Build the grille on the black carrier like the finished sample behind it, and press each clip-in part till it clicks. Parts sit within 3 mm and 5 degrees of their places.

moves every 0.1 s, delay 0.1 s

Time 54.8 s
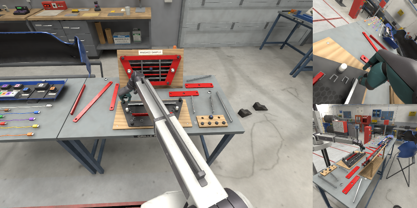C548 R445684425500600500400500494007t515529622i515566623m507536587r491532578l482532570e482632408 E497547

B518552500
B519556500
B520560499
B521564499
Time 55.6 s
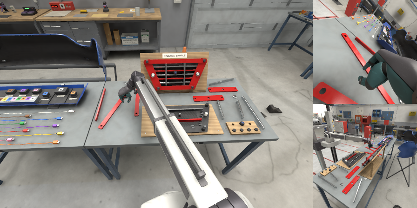C548 R445684425500600500400500494007t515529622i515566623m507536587r491532578l482532570e483632408 E497547

B520560500
B519556500
B517551499
B515546499
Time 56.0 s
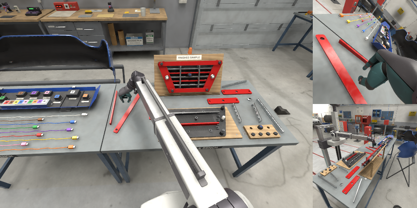C548 R446684425501600500400501494007t515529622i515566623m507536587r491532578l482532570e483632408 E497547

B513540500
B511532500
B508524500
B505516500
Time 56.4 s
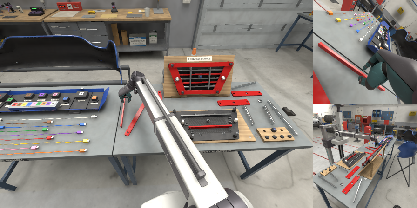C548 R446684425501600500400501494007t515529622i515566623m507536587r491532578l482532570e484632408 E497547

B502508500
hold
R501499500
hold
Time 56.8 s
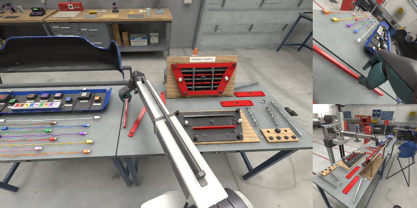C548 R446684425501600500400501494007t515529622i515566623m507536587r491532578l482532570e484632408 E497547

hold
R500511501
R500520501
R500521501
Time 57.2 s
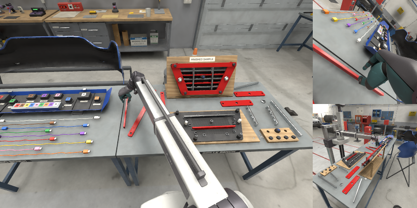C548 R445686425501600500400501494007t515529622i515566623m507536587r491532578l482532570e483634408 E497547

R500517501500499500500
R501509500
R501502500
hold
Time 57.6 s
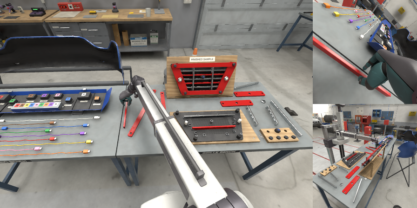C548 R445694425501600500400501493007t515529622i515566623m507536587r491532578l482532570e482640408 E497547

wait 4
R500498501
hold
R501499500
hold
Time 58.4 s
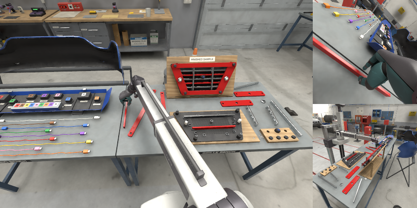C548 R445693425501600500400501493007t515529622i515566623m507536587r491532578l482532570e482640408 E497547

hold
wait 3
R499506503500500501500
R498513505t500502500i500498500
R499514503t500505500i500495499
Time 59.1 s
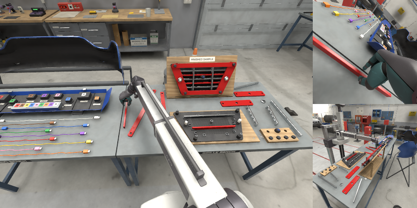C548 R444695426500600500400500493007t515529622i515566623m507536587r491532578l482532570e482641409 E497547

R501512501t500505500i501495499
R501507500t500505500i500497500
Rt500504500i500502501
Rt500504500
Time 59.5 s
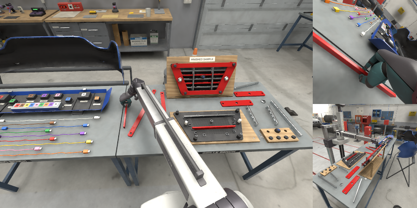C548 R444700426500600500400500493000t515535622i516561622m507536587r491532578l482532570e482646410 E497547

Rt500504500i500499500
Rt500505500i500496499
Rt500505500i501495499
Rt500501499i500501500
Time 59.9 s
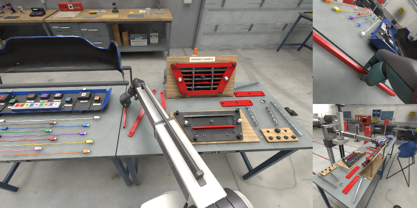C548 R444699426500600500400500493000t515538623i516561622m507536587r491532578l482532570e482646410 E497547

Rt501506497i501496499m500499498r500499498l501500499
Rt501511495i501490498m500498496r501499496l501499497
Rt501514494i502487496m500498496l502499496
R501497500t501513495m500498496r500499496l502500496
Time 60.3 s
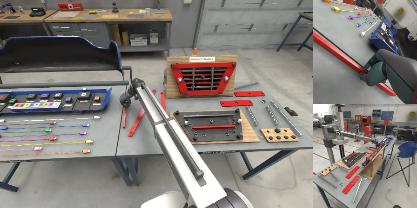C548 R444699426500600500400500493000t516540622i516560622m506536585r491531576l482531568e482646410 E497547

R503487498500502500500i502488497m500498496r500499496l502500496
R507477493500505500500m500498496r500499496l501499496
R516475479500513501500m500498496r500499496l501499496
R525477466500520501500m500499496r500499496l501499496
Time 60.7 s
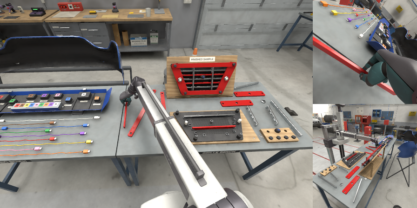C548 R446693424500600500400500499000t515539622i516559622m506534582r492530572l484531563e483641407 E497547

R531478458500524500500m500499496r500499496
R531479457500526500500t502514494m500499496r500499496l500500498
R530480458500525500500m501499496r500499496
R528482462500523500500m501499496r500500496l500501499
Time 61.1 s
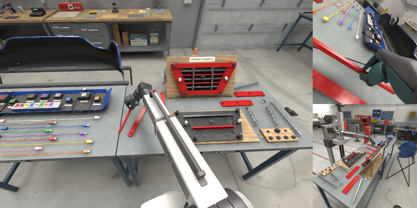C548 R459683406499600501407499536000t515539622i516559622m506533578r492529568l484530559e495633380 E497547

R525484466500521500500m500499496l500501499
R521487472499517500500m500499496r500500497
R517490479499513499500m500499496r500500497
R512493486500509499500
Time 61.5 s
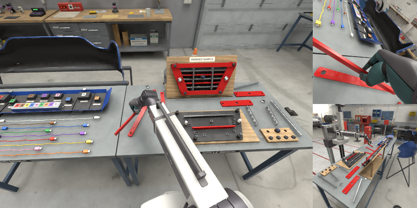C548 R469677392499600500421499561000t515539622i516559622m507532573r492528565l483531557e503627356 E497547

R506496493500505500500m500500497
hold
hold
hold
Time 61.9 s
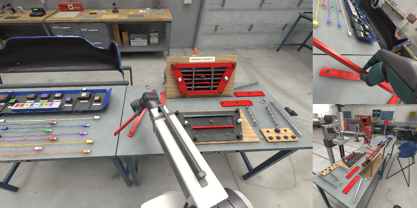C548 R471676389499600501425499566000t515539622i516559622m507532570r492528564l483531557e505625350 E497547

hold
R501501501
hold
hold
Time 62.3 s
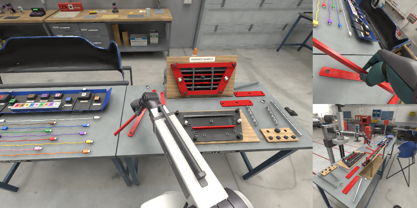C548 R471676389499600501425499566000t515539622i516559622m507532570r492528564l483531557e505625350 E497547

hold
B500499500
B500494500
B500488500
B501481500
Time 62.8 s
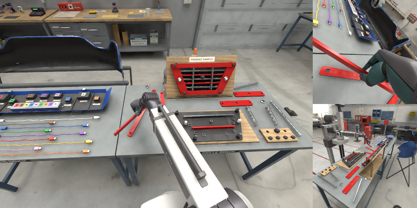C548 R472676389500600501425499566000t515539622i516559622m507532570r492528564l483531557e505625350 E497547

B501475500
R502500501 B501469500
B502464500
B502458500
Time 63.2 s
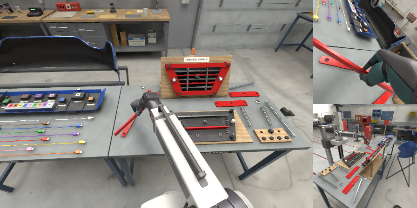C548 R472676389499600501425499566000t515539622i516559622m507532570r492528564l483531557e504625350 E497547

B502453500
B502448500
B502443501
B502440501
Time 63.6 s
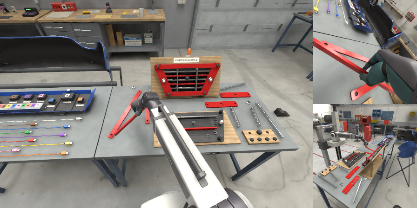C548 R472676389500600501425499566000t515539622i516559622m507532570r492528564l483531557e503625350 E497547

B502438500
B502434500
B503430500
B503430500
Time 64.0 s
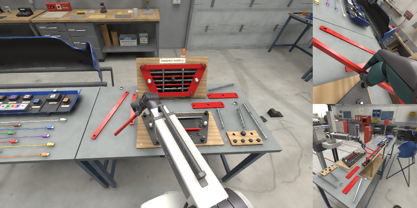C548 R472676389500600501425499566000t515539622i516559622m507532570r492528564l483531557e502625350 E497547

B503429501
B503428501
B503427500
B502429500
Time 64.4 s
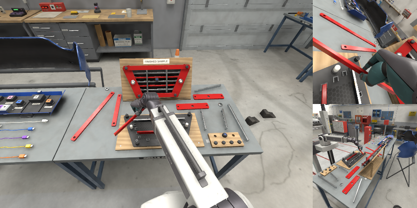C548 R471676389499600501425499566000t515539622i516559622m507532570r492528564l483531557e501625350 E497547

B502430500
B503432500
B503435500
Rt503514494i501490497 B502436501
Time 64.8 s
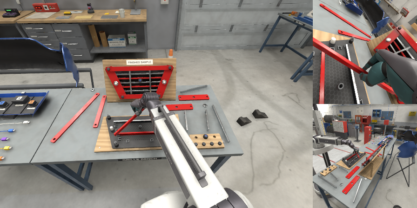C548 R471676389499600501425499566000t515539622i516559622m507532570r492528564l483531557e501625350 E497547

B502440501
B502444500
B502447500
B502452500
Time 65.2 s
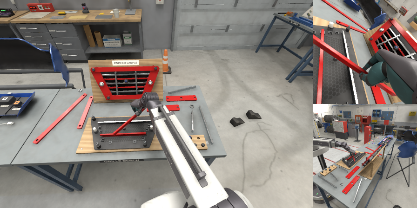C548 R471676389499600501425499566000t516539622i516559622m507532570r492528564l483531557e502625350 E497547

B502458500
B501464500
B501469500
B501475500
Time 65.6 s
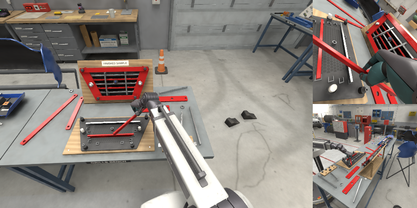C548 R471676389499600500425499566000t516539622i516559622m507532570r492528564l483531557e503625350 E497547

B501480500
B500487500
B500494500
hold
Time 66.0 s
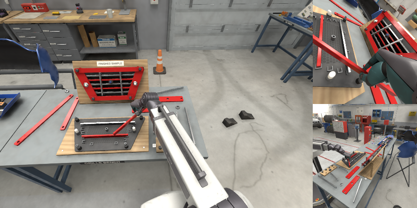C548 R471676389499600500425499566000t516539622i516559622m507532570r492528564l483531557e504625350 E497547

hold
hold
hold
R500500500500501500500
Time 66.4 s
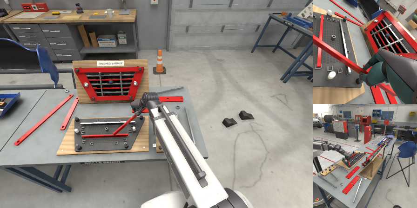C548 R471676389499600501425499566000t516539622i516559622m507532570r492528564l483531557e505625350 E497547

R490501498500506500500
R477503494500511501500
R465506491499517501500
R456507488499522501500
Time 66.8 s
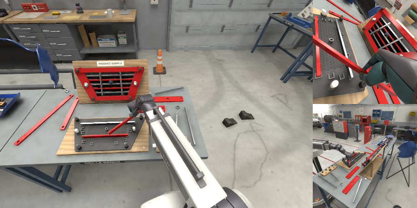C548 R464677387499600500434499575000t516539622i516559622m507532570r492528564l483531557e500626348 E497547

R452507487500525501500
R451507486500525501500
R453507487499524501500
R455508488499524502500
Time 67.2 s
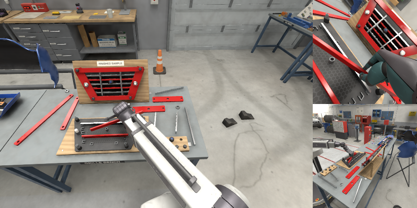C548 R443681381499600499465500594000t516539622i516559622m507532570r492528564l483531557e477628339 E497547

R462508490500520502500
R470508492500516501500
R481512495499510501500
R492514499499504501500
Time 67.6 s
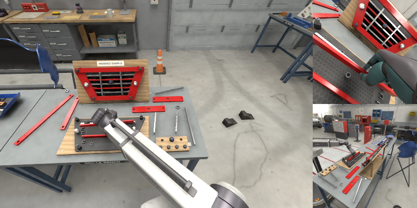C548 R427685376497600500493500600000t516539622i516559622m507532570r492528564l483531557e455632333 E497547

R499509501
hold
R501500500500500500500
hold
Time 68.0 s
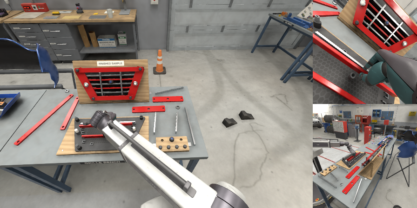C548 R426688376497600499495501600000t516539622i516559622m507532570r492528564l483531557e452635333 E497547

hold
hold
hold
hold
R501504501500501501500
